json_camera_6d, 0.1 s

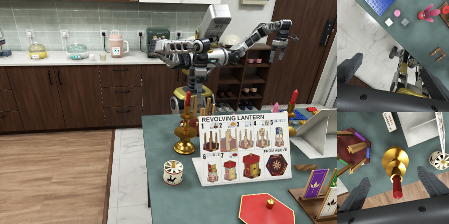R 137 -98 1078, -1 88 47, -1 47 -88, 90. L 689 -339 1483, -3 88 47, -77 28 -58, 110. Base. Camera 746, 3 -88 -47
{"right": {"position": [0.137, -0.098, 1.078], "rotation": [1.000, 0.014, 0.001, -0.006, 0.470, -0.883], "gripper": 0.090}, "left": {"position": [0.689, -0.339, 1.483], "rotation": [0.641, 0.377, -0.669, -0.767, 0.276, -0.580], "gripper": 0.110}, "base": [0.000, 0.000, 0.000]}

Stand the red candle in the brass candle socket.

{"right": {"position": [0.176, -0.121, 1.082], "rotation": [0.995, -0.076, 0.071, 0.099, 0.475, -0.874], "gripper": 0.090}, "left": {"position": [0.689, -0.339, 1.483], "rotation": [0.641, 0.377, -0.668, -0.767, 0.276, -0.580], "gripper": 0.110}, "base": [0.000, 0.000, 0.000]}
